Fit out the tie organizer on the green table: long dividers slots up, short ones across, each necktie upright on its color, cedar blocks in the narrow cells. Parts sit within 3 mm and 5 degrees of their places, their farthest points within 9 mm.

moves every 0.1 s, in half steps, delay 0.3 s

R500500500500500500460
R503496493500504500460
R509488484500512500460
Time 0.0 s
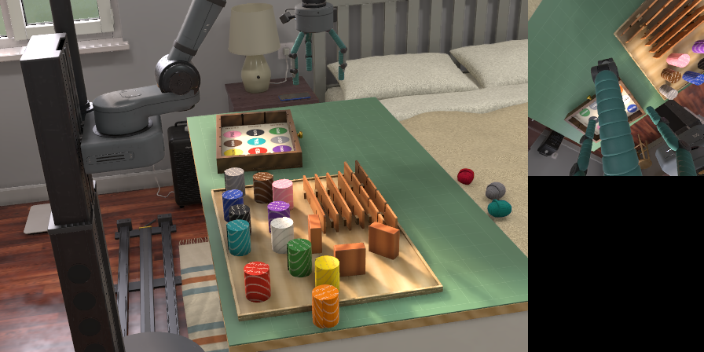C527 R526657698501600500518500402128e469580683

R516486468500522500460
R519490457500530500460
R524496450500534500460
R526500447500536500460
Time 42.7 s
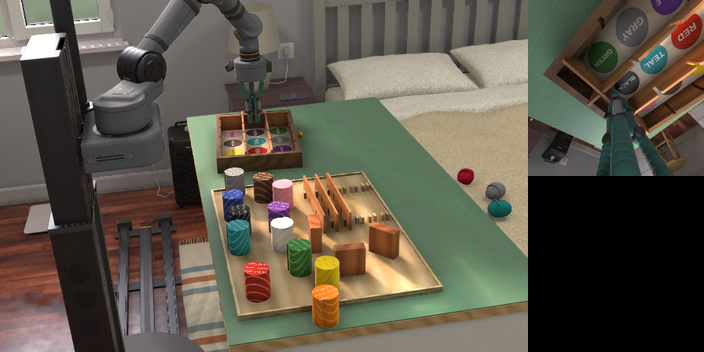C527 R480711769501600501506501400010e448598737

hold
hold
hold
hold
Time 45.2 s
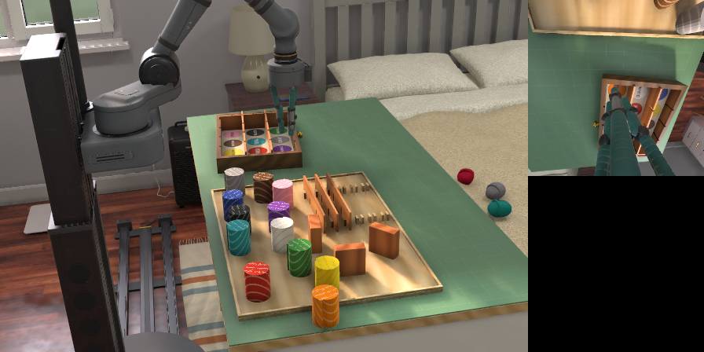C527 R509694694500600501435501424022e462583692

R539502397500530500500
R541502397500530500500
R540502399498530500500
R540502399498530498500
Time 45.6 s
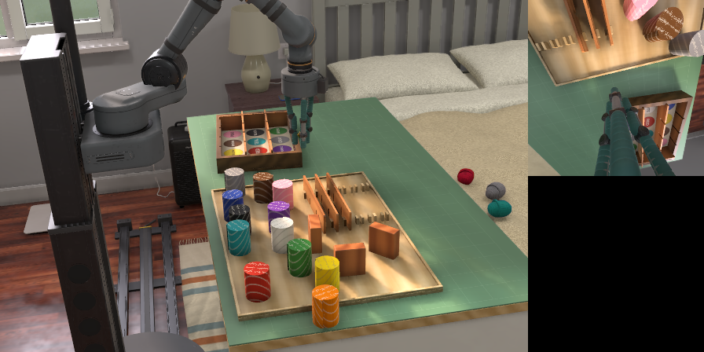C527 R517694671500600501419500441022e470585679

R540504399500530498500
R540504399500530500500
R539506404498528500500
R533508417498524498500
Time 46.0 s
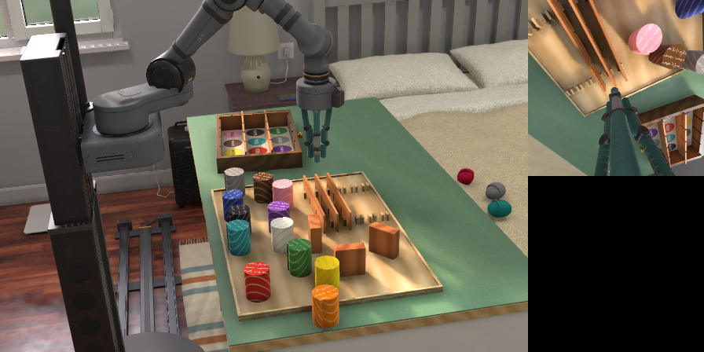C527 R526694649500600500408500461022e478590665

R526508433500520498500
R517510453500514498500
R511514473498508498500
R506510489
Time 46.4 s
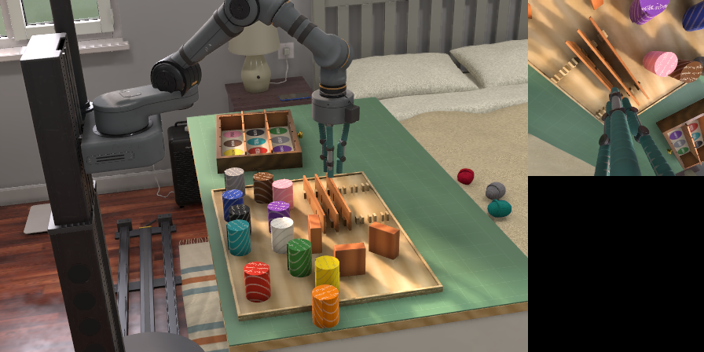C527 R533696630499600500402499479022e485596652

hold
hold
hold
hold
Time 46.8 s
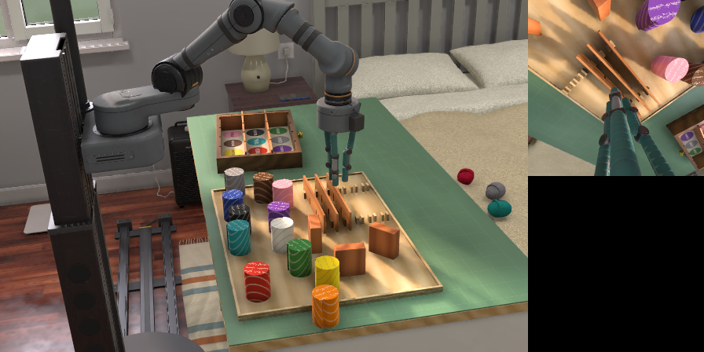C527 R534698626500600500401499483022e486598650

R500520500502502500500
R500540500502502498500
R500548498
R500542500
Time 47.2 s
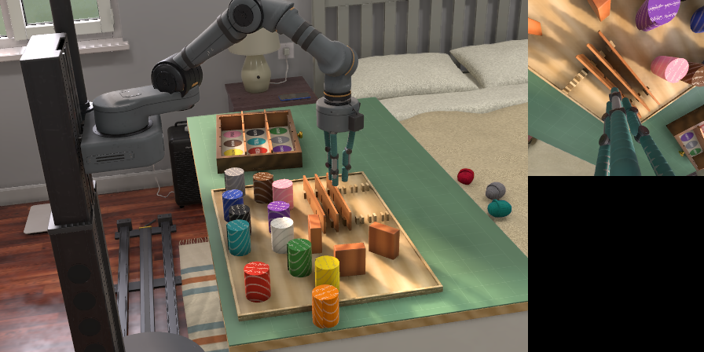C527 R534699626500600500401500484022e487599649

R498534500
R498526500
R500516500
hold
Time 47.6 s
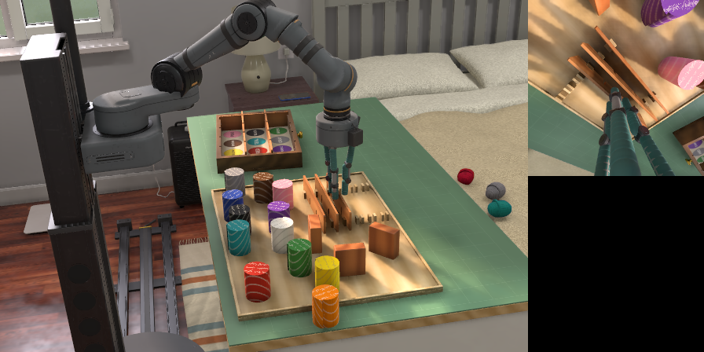C527 R534708626501600500401501484022e489603648

hold
R500498500500500500478
hold
R500500500
hold
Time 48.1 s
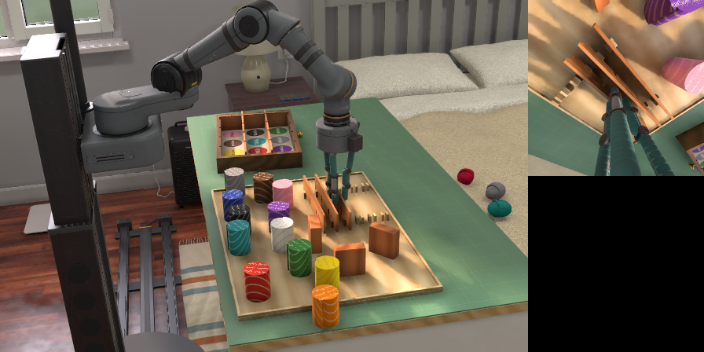C527 R534711626501600500401501484022e489604648

hold
hold
hold
hold
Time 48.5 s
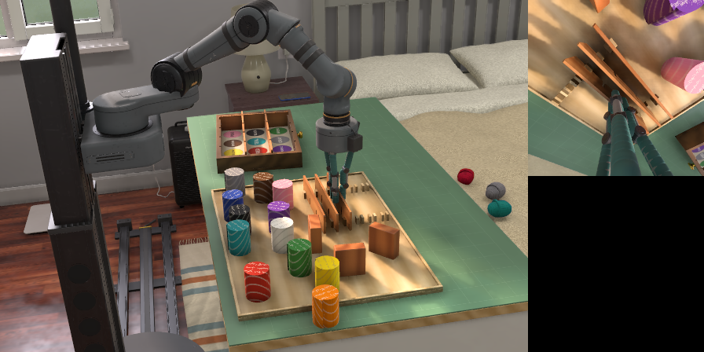C527 R534710626501600500401501484011e489604648

hold
hold
R500474500
R498448502
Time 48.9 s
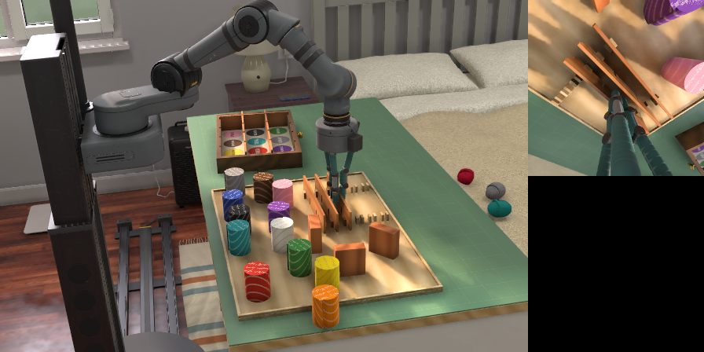C527 R534710626501600500401501484010e489604648

R494436518500496500500
R485438536500488500500
R473446563500478500500
R463458584500472500500
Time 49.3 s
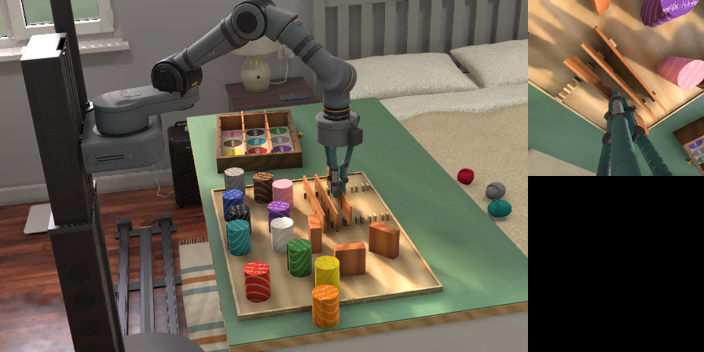C527 R534703626501600500401501484010e486599650

R457470597500468502500
R456478599500466502500
R458484599500466502500e457474567
R458486599500466502500e457480567
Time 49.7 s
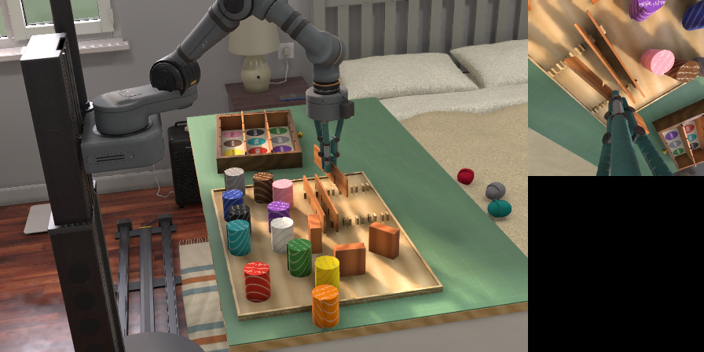C527 R527692642502600500406502467010e477588663

R456488599500466500500
R456490599500466500500
R458492599500466502500
R458494599500466502500
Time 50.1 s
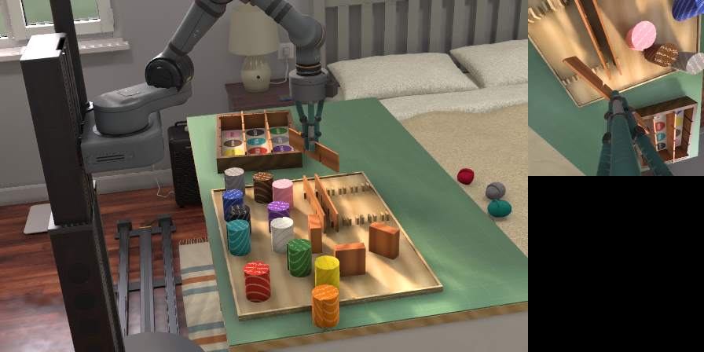C527 R518689664502600500418502443010e466583677

R458496599500466500500
R456496599502466500500
R456496601502466500500
R458498599500466500500
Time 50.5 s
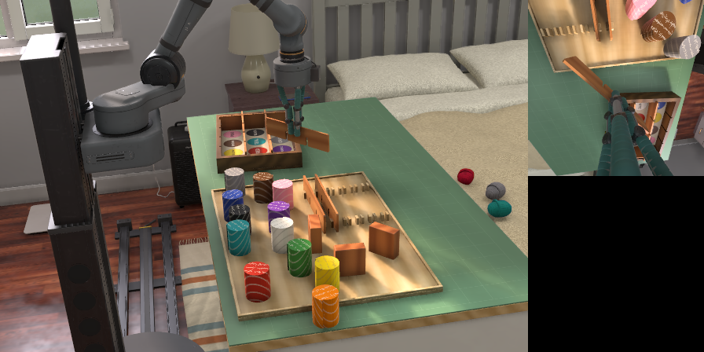C527 R509687686502600500435501424010e457579690

R458502599500466500500
R456502599500466500500
R456502599500466500500
R458504599500466500500
